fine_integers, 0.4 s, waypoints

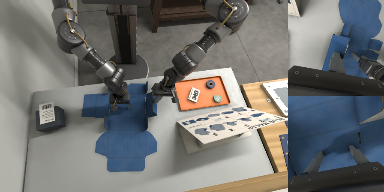R 597 9 17, 21 0 -98, -1 -100 0, 80. L 594 211 126, 26 -29 -92, 8 -94 32, 0. Base. Camera 862 101 910, -35 5 -94, 2 100 4
59651,887,1653,31230,-122,3310,7971,59414,21089,12572,28033,1679,3475,0,0,0,0

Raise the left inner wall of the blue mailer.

59641,835,914,31244,-115,3246,7973,59516,13564,12298,28752,364,3692,3,-2,0,4
